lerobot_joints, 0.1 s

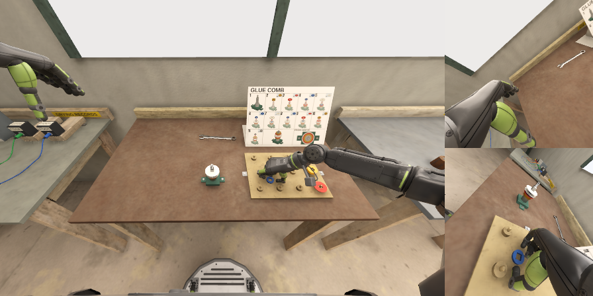R joints 73 59 -96 98 107 -41 -50, 451 -207 0, 2 1 -100, 28 96 1, 26, tips 16 19 107, 16 76 107, 6 43 74, -10 40 66, -22 39 60. L joints 106 75 -63 103 86 -97 27, 434 391 381, 0 0 -100, -100 0 0, 96, tips 15 12 123, 21 -106 124, 4 -106 125, -13 -107 122, -28 -104 102. Torso joints 454. Base. Head 0 46. Camera 103 1 562, 69 0 -72, 0 -100 0
{"right_j1.pos": 72.8, "right_j2.pos": 59.0, "right_j3.pos": -96.0, "right_j4.pos": 97.9, "right_j5.pos": 106.7, "right_j6.pos": -41.2, "right_j7.pos": -49.7, "right_grip.pos": 27, "right_thumb_x.pos": 15.8, "right_thumb_y.pos": 18.6, "right_thumb_z.pos": 106.7, "right_index_x.pos": 16.3, "right_index_y.pos": 75.9, "right_index_z.pos": 107.4, "right_middle_x.pos": 6.1, "right_middle_y.pos": 43.0, "right_middle_z.pos": 73.8, "right_ring_x.pos": -9.9, "right_ring_y.pos": 40.3, "right_ring_z.pos": 65.9, "right_little_x.pos": -21.6, "right_little_y.pos": 38.8, "right_little_z.pos": 59.9, "left_j1.pos": 106.1, "left_j2.pos": 74.7, "left_j3.pos": -63.4, "left_j4.pos": 103.2, "left_j5.pos": 86.2, "left_j6.pos": -97.4, "left_j7.pos": 27.1, "left_grip.pos": 100, "left_thumb_x.pos": 15.1, "left_thumb_y.pos": 12.0, "left_thumb_z.pos": 123.1, "left_index_x.pos": 21.1, "left_index_y.pos": -105.7, "left_index_z.pos": 124.2, "left_middle_x.pos": 4.0, "left_middle_y.pos": -106.2, "left_middle_z.pos": 125.3, "left_ring_x.pos": -12.5, "left_ring_y.pos": -106.9, "left_ring_z.pos": 121.5, "left_little_x.pos": -28.1, "left_little_y.pos": -104.4, "left_little_z.pos": 102.2, "t1.pos": 454.2, "forward.pos": 0.0, "left.pos": 0.0, "turn_left.pos": 0.0, "pan.pos": 0.1, "tilt.pos": 45.9}

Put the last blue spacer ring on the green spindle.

{"right_j1.pos": 72.6, "right_j2.pos": 58.9, "right_j3.pos": -96.0, "right_j4.pos": 97.8, "right_j5.pos": 106.4, "right_j6.pos": -40.9, "right_j7.pos": -49.7, "right_grip.pos": 27, "right_thumb_x.pos": 15.8, "right_thumb_y.pos": 18.5, "right_thumb_z.pos": 106.7, "right_index_x.pos": 16.3, "right_index_y.pos": 76.0, "right_index_z.pos": 107.4, "right_middle_x.pos": 6.0, "right_middle_y.pos": 43.0, "right_middle_z.pos": 73.9, "right_ring_x.pos": -9.9, "right_ring_y.pos": 40.7, "right_ring_z.pos": 65.8, "right_little_x.pos": -21.4, "right_little_y.pos": 38.8, "right_little_z.pos": 60.0, "left_j1.pos": 106.1, "left_j2.pos": 74.7, "left_j3.pos": -63.4, "left_j4.pos": 103.2, "left_j5.pos": 86.2, "left_j6.pos": -97.4, "left_j7.pos": 27.1, "left_grip.pos": 100, "left_thumb_x.pos": 15.1, "left_thumb_y.pos": 12.0, "left_thumb_z.pos": 123.1, "left_index_x.pos": 21.1, "left_index_y.pos": -105.7, "left_index_z.pos": 124.2, "left_middle_x.pos": 4.0, "left_middle_y.pos": -106.2, "left_middle_z.pos": 125.3, "left_ring_x.pos": -12.5, "left_ring_y.pos": -106.9, "left_ring_z.pos": 121.5, "left_little_x.pos": -28.1, "left_little_y.pos": -104.4, "left_little_z.pos": 102.2, "t1.pos": 454.2, "forward.pos": 0.0, "left.pos": -0.2, "turn_left.pos": 0.0, "pan.pos": 0.1, "tilt.pos": 45.9}
